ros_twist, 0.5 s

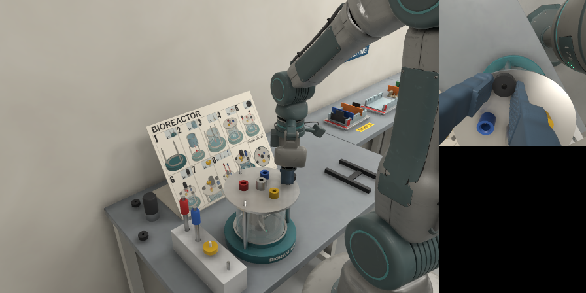R 340 -97 187, -1 0 -100, -63 77 0, 26. Base. Camera -100 491 698, 67 -56 -49, -66 -75 -4

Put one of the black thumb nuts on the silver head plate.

twist: {linear: {x: 0.029, y: -0.017, z: -0.001}, angular: {x: 0.00, y: 0.00, z: -2.21}}
gripper: {position: 0.000}
cmd_vel: {linear: {x: 0.000, y: 0.000}, angular: {z: 0.000}}
